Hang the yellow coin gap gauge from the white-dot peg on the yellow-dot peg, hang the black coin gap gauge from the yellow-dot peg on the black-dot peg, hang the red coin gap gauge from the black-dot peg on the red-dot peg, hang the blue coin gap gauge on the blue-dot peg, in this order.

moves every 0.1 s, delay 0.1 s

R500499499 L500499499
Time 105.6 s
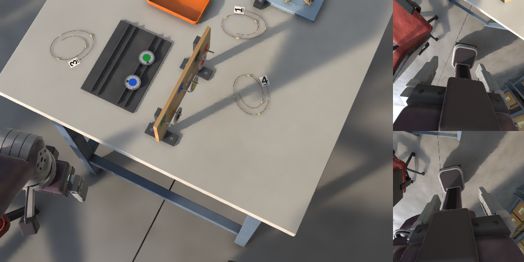C572 R510744260500600499598500479094e504652200 L436757309501600500598499478094e421662254

B503498500
B509491500
B518483500
B527474500
B535467500
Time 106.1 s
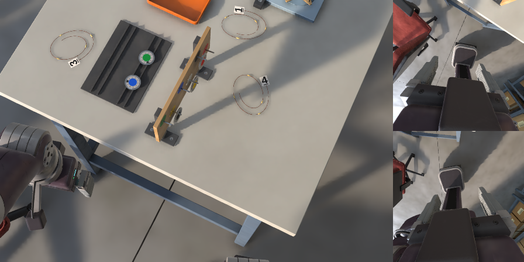C572 R514743263500600500598500479094e508652203 L440757312501600501598499479094e425662256

B541461500
B546457499
B549454499
B549453500
B547455500
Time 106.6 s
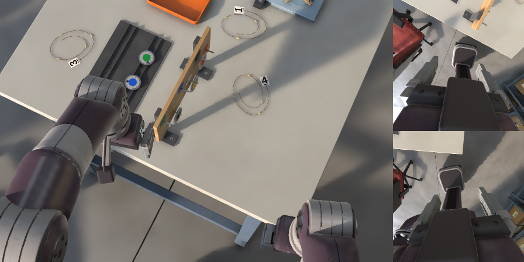C572 R541744281500600499598500479094e532652220 L467757330501600500598499478094e449662273

B544458500
B539463500
B532469500
B524477500
B516486500
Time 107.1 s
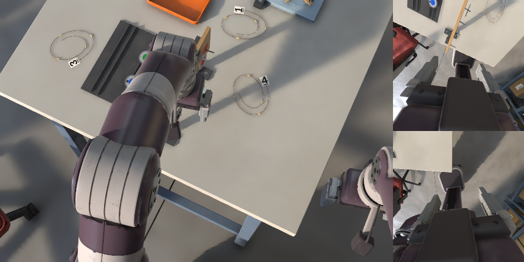C572 R567744298499600499598500479094e560652238 L493757347500600500598500478094e477661291

hold
hold
hold
hold
hold
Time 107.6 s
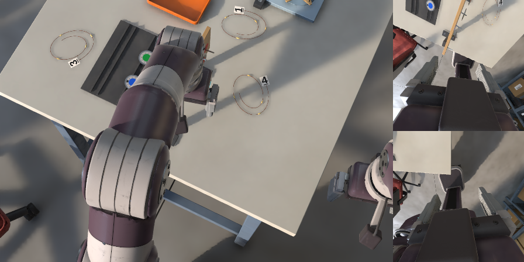C572 R567743298500600500598500479094e561652239 L493757347501600500598499478094e478661292

hold
L503497500502499500500
L506496500505497499493
L511498500508494497500
L516501501511492495496
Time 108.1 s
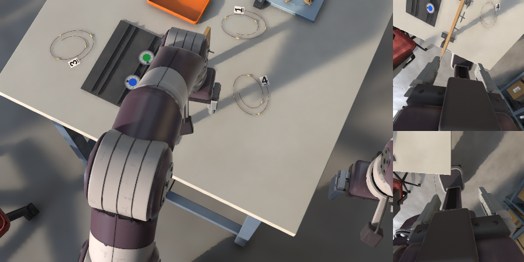C572 R568744299500600499598500479094e561652239 L495756348502600505598499481087e479661291

L517507502512489494500
L514511503512487493497
L511513503511486492500
L509512502511486491500
L507512502511487491500
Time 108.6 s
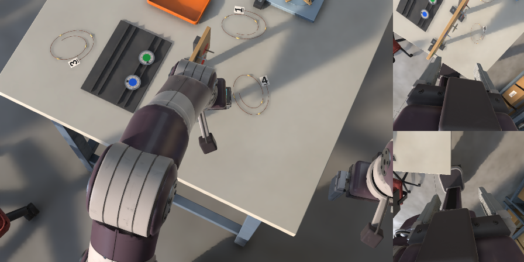C572 R568744299500600499598500479094e561652239 L503761350510596525599489502080e480660287

L506511502512488491496
L505509502512489490500
L505506502514491490500
R503499502501501500500 L504504503515492490500
R507499506503501499497 L504503502516494490500
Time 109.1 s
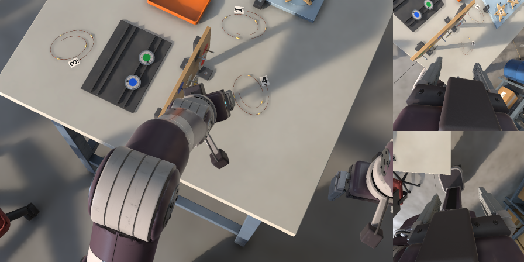C572 R568744299500600499598500479094e561652239 L505767352518586548594471517076e480661286

R513500515506501498500 L504503502517495490500
R518501524508500496496 L504503502517496491496
R519503535511497494500 L503504503517496492500
R516505543513494492497 L504505503517497492500
R509505546513490492500 L504507502517497491500
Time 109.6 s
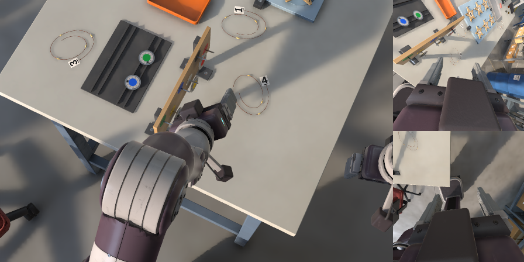C572 R575745311506599513598497480084e562653244 L507769353525564572586451513072e483666289

R502505544513488492497 L504510501517496491494
R497505542513487492500 L504515501517494493500
R494505541513487492500e499503520 L504519501517493495496
R492505539514487493500e499503520 L504522501516492500500
R490505539514486494495e499505519 L502524501514490505500
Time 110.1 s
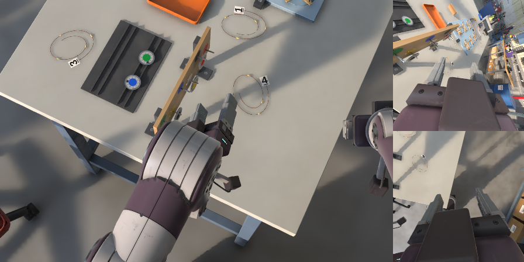C572 R576748334514593535599485500081e563655256 L509776355524537590579439505062e493683301

R489505536515486496500e499507517 L500522500509487509500
R488504534515487497500e499507517 L499519499505486511496
R487502532516488498500 L499516498501485512500
R485501530517489499497 L498515498498485512500
R484501527517489501500 L497512498496484511500
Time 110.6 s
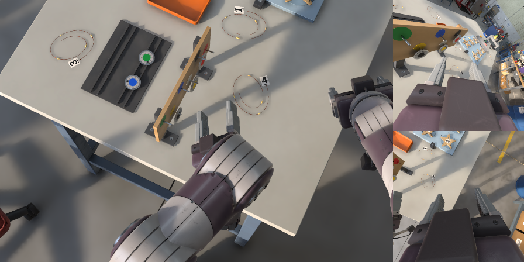C572 R571751352509580560596476516073e563658265 L509786355497529596586452517058e511701301

R485501523516489503500 L497510497494484510497
R486501522516490504500 L497510498493484509500
R485503524516490505496 L497510498492484508500
R483504526515488505500 L497509498492484507500
R481505527514487505496 L497507497492484506500
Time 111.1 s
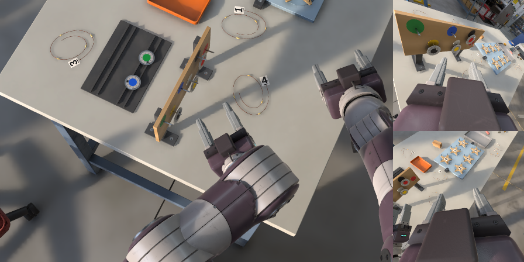C572 R564753366493560579593476527069e563675264 L508792354466535587584470545055e520704298

R477508530512486505500 L497507497491483506500
R474510531510484506497 L496506496491483505497
R471514530507482506500 L496506496492483504500
R469517527505482506496 L496505496492483504500
R467521521502482506500 L497505496491483503500
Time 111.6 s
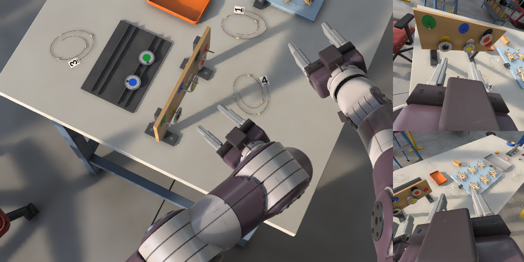C572 R551759382465545582585478548058e566686280 L507795353439542567568486572052e524706300

R467523515499481506497 L497504495491483502500
R468524509497481505500 L497504495491487501500
R469525503496482504497 L497505497491491501500
R471525497495482504500 L493507500495493501500
R472525492494482503500 L489510503501494502500
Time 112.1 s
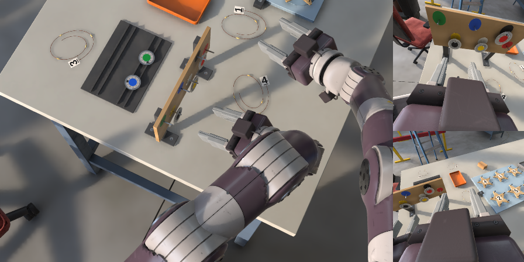C572 R536771389437543565567488573052e567700297 L506798351424549543550502587052e525710304

R476524489493483502500 L488509504503496501500
R480520488493485502500 L491505504
R486514489494490501500 L494501502
R491509491496494500497
R496503495499497500497 L498498499
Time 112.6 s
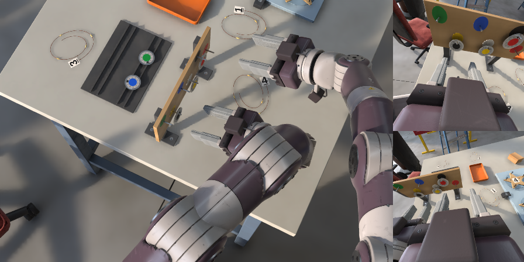C572 R526782384423547542548499588051e567710306 L501802353421547540546500589052e524714308

hold
hold
R499499499
hold
R499499499
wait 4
R499498498 L499499499
hold
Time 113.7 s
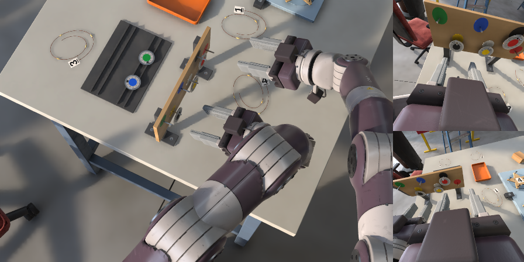C572 R525782384422547541546500589049e567712306 L501802353422547540546500589052e523714308

hold
R499499499
hold
L499499499
L495498499
L491497500
L484495501
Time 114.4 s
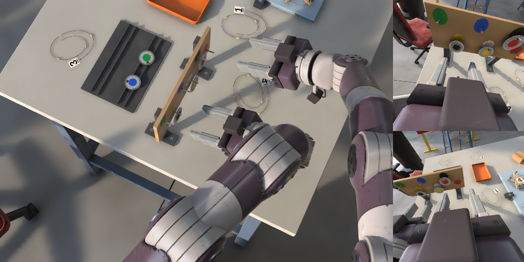C572 R525782383422547541546500589049e567711306 L500801353422547540546500589052e523714308

L478494503
L477495504
L482497504
L488499503500499501500
L492499502
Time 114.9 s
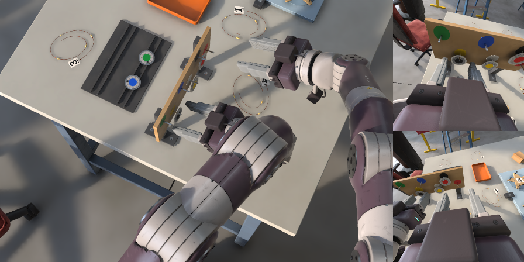C572 R525782383422547541546500589049e567711306 L491800356422547540546500589052e518710311

L495500501
L497500500
hold
hold
L500499499500500500474
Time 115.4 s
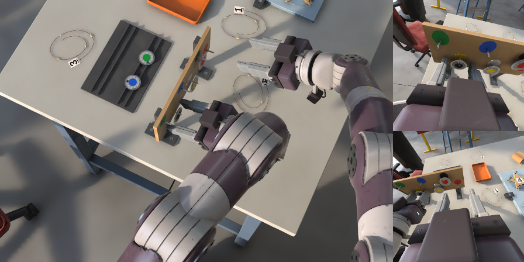C572 R525782383422547541546500589049e567711306 L489800357421547540545500589052e517711312

hold
hold
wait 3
L502498498
L504498497
L507497496
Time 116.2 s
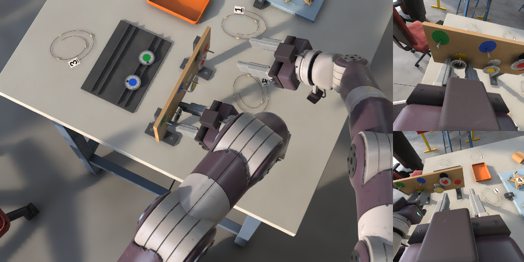C572 R525782383422547541546500589049e567711306 L489800356421547540545500589037e517711312

L509497495
L513496493
R499499499 L515495489500501500500
R496502496 L511487482500504500500
R492506492500499500500 L504478476500507500500
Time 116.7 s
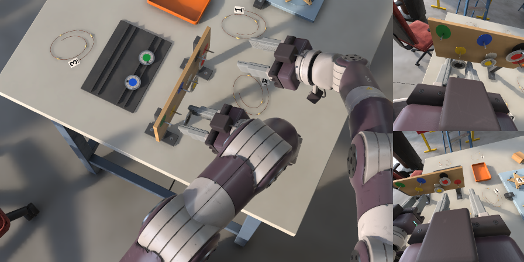C572 R525782383422547541546500589049e567711306 L495798353421547540546501589037e520710309

R485513484 L494470469500510499500
R479519478 L487466466500511500500
R473525473 L484463464500512500500
R470527472500499500500 L484463464500513501500
R471523479 L484464465500513501500
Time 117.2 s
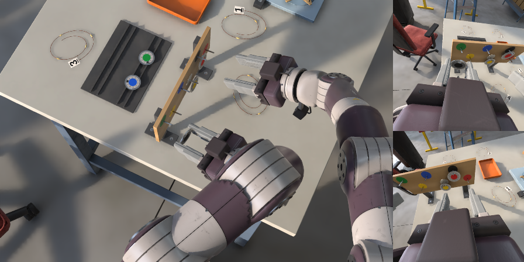C572 R517790375421547540545500589049e562713304 L492784338431547555562499579037e518691295

R474516490 L485466467500512501500
R482508498 L487471471499509500500
R489503501 L490476477499507501500
R495500502 L493483484500505501500
R497499501 L495489490500503501500
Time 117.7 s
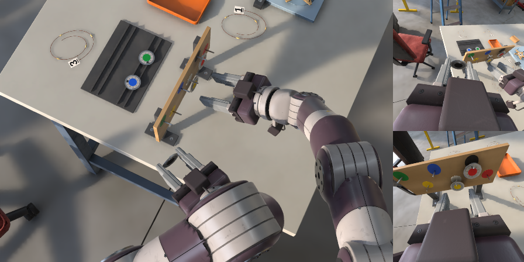C572 R505798370421547539545500590049e556717304 L485768323443548567577500564037e508673278

R499499500 L497495494
L499498497500500500500
L500499499
hold
R499499499
R496501500
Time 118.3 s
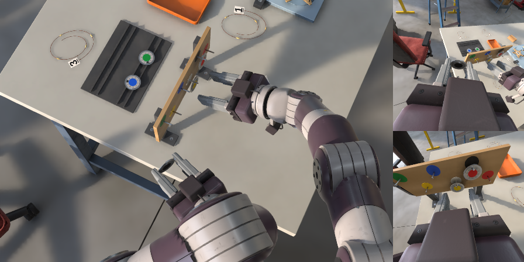C572 R505798371421547539545500590049e555718304 L484765320445547569578500562037e506671275

R492503502e495508499
R488504504500500499500 Le501500500
R486505505
R488502505
R492503503
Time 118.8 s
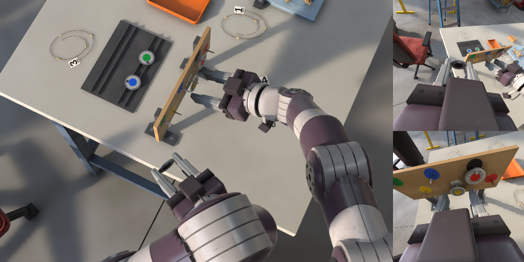C572 R500800373421548539544500590049e552721305 L484765320445547569578500562037e506671275

R495499502
hold
R499499499
R500500499
R500500499500500500477
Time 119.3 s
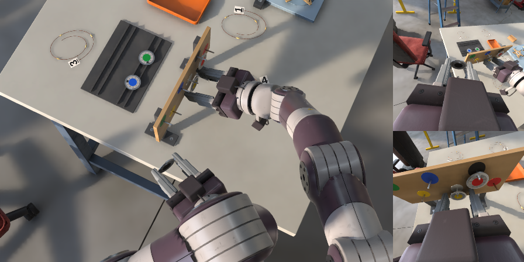C572 R497801374421548539545500590049e551722305 L484765320445547569578500562037e506671275

hold
hold
hold
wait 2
R502498498
R505497496
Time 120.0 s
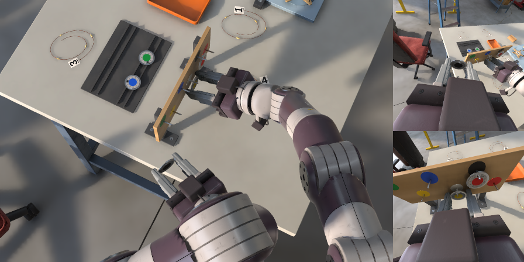C572 R497801374421548539544500590037e551722305 L484765320445547569578500562037e506671275

R508497495
R510496494
R513496492
R515496487
R506496475
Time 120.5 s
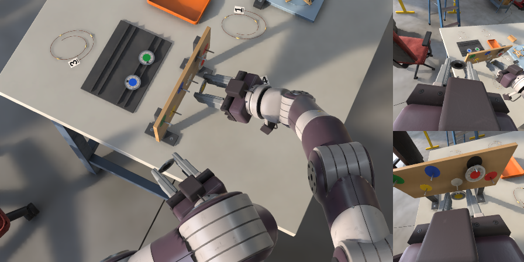C572 R503799371421548539545500589037e553720304 L484765320445547569578500562037e506671275

R495497464500499500500
R485498460
R482499463499498499500
R480501476
R480502489
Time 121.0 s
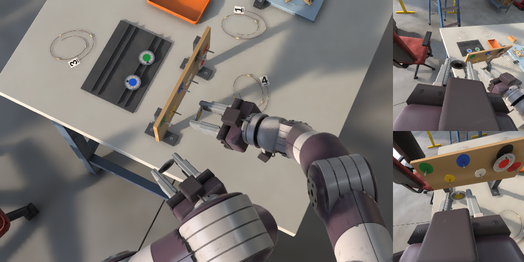C572 R499799354422549539544500590037e551712297 L484765320445547569578500562037e506671275

R485502498
R491501501
R495500501
hold
R499499499
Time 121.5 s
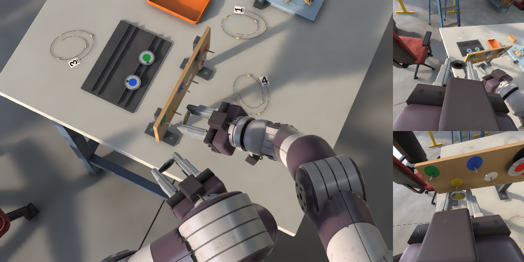C572 R493800354421549538543500590037e547713297 L484765320445547569578500562037e506671275

hold
hold
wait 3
R501499498
hold
hold
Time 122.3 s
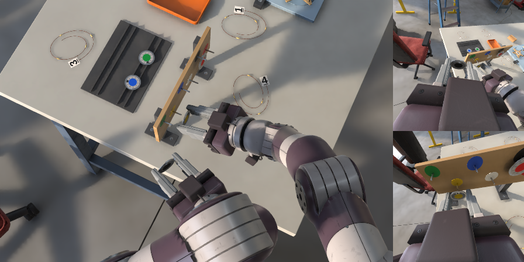C572 R493800354421549538543500590037e547713297 L484765320445547569578500562037e506671275

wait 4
R499499499
R498499500
R498500501
R498500500
R498500500
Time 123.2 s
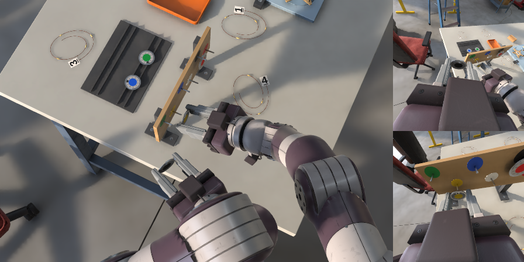C572 R492800354421549538543500590037e547713297 L484765320445547569578500562037e506671275

R497499500
R497499500
R497499500
R497500501
R496500501
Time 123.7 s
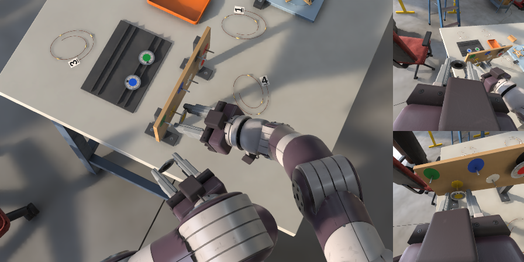C572 R491800355421549538543500590037e546714297 L484765320445547569578500562037e506671275

R496500501
R495500501
hold
hold
R500499499
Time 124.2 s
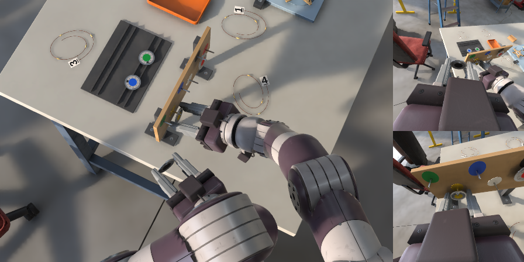C572 R489801356421549538543500590037e545715298 L484765320445547569578500562037e506671275

hold
hold
R500499499500500500510
R500499499500500500509
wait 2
R502499498
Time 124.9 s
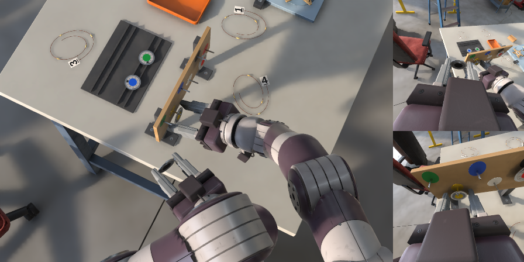C572 R489801356421549538543500590046e545715298 L484765320445547569578500562037e506671275

R506498496
R512497493e508496496
R518495491500500500503e512495494
R524492497500500500504
R529488509
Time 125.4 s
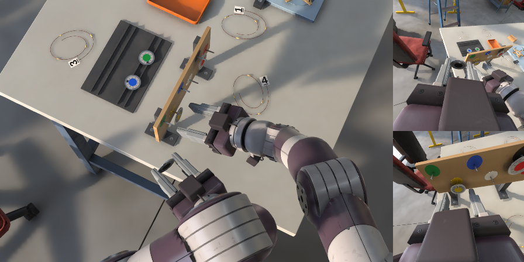C572 R495799353421549538543500590050e548713296 L484765320445547569578500562037e506671275

R530484524501500501500
R528482536
R525482540501501501500
R523482540
R515486534
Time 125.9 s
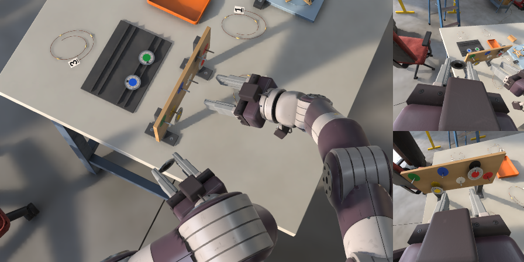C572 R509792368421547539544500590050e557711301 L484765320445547569578500562037e506671275

R504491526500501500500
R495496517
R492498509
R493499503501501500500
R496500500
